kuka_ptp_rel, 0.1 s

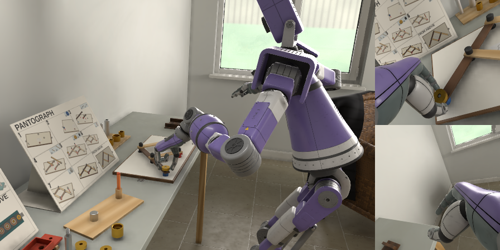R joints -41 56 48 131 11 -45 135, 395 -483 1001, 79 21 -58, 25 -97 0, 19, tips 15 23 124, 15 71 126, 7 44 74, -10 40 66. L joints 32 54 -29 127 18 -84 68, 429 272 868, 0 0 -100, -93 -38 0, 18, tips 16 -23 124, 15 -68 125, 7 -44 70, -10 -41 62. Torso joints 459. Base. Camera -103 1367 1422, 36 -88 -30, -92 -39 4

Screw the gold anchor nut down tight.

R: GRIP(18.7)
L: GRIP(0.0)
L: SET_thumb({thumb_x -0.9, thumb_y -5.3, thumb_z -1.5})
L: SET_index({index_x 1.1, index_y 5.6, index_z -1.5})
